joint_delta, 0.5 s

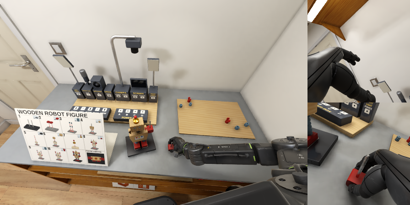R joints 28 58 -86 112 -13 -42 118, 382 -173 848, 7 39 -92, 99 -16 0, 25, tips 13 19 104, 20 57 105, 5 57 105, -8 35 48, -18 35 43. L joints 142 110 -116 137 47 -39 55, 461 362 1371, 78 -19 -59, -62 -13 -77, 77, tips 13 4 104, 20 -86 105, 5 -85 105, -8 -34 56, -18 -33 50. Torso joints 872. Base. Head -12 48. Camera 129 -16 1540, 65 -14 -74, -21 -98 0

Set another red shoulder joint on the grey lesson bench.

R499500500500499500501509t500495500i500505500m500505500r500499500l500498500 L500500501500501500500465t500482500i500519500m500519500r500500501l500500500 B500500500
